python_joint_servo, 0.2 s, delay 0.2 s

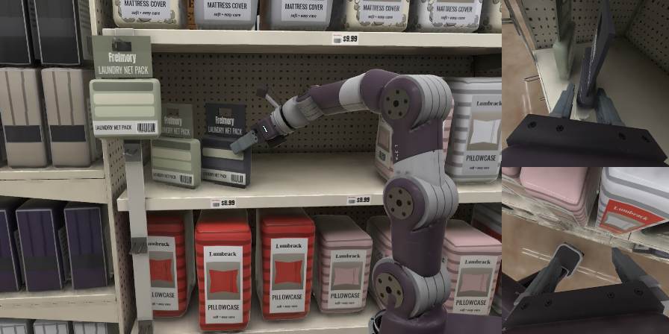R joints 19 -2 4 131 30 40 98, 362 -218 271, 27 24 -93, 66 -75 0, 94. L joints 38 0 -2 103 129 -38 63, 355 558 502, 26 81 -53, 95 -31 -1, 40. Torso joints 918. Camera -589 373 685, 96 16 -24, 17 -99 0
right.servo_j([0.338, -0.041, 0.069, 2.291, 0.521, 0.703, 1.704])
right.gripper.move(0.094)
left.servo_j([0.670, 0.008, -0.040, 1.798, 2.252, -0.657, 1.107])
left.gripper.move(0.040)
torso.move(0.918)

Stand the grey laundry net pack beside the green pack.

left.servo_j([0.669, 0.009, -0.041, 1.797, 2.253, -0.658, 1.106])
left.gripper.move(0.072)
